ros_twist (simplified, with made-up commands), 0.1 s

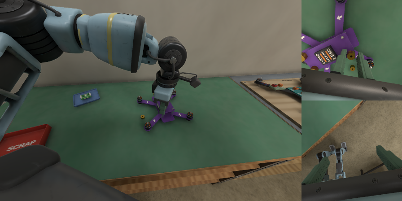R 365 -339 206, 0 0 -100, 0 -100 0, 110. L 490 66 76, -1 -1 -100, -100 5 1, 25. Base. Head 19 44. Camera 219 27 377, 68 24 -69, 33 -95 0

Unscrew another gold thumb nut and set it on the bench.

right_twist: {linear: {x: 0.000, y: 0.000, z: 0.000}, angular: {x: 0.00, y: 0.00, z: 0.00}}
right_gripper: {position: 0.110}
left_twist: {linear: {x: 0.000, y: 0.000, z: 0.000}, angular: {x: 0.00, y: 0.00, z: -2.06}}
left_gripper: {position: 0.025}
cmd_vel: {linear: {x: 0.000, y: 0.000}, angular: {z: 0.00}}
head: {pan: 0.00, tilt: 0.00}
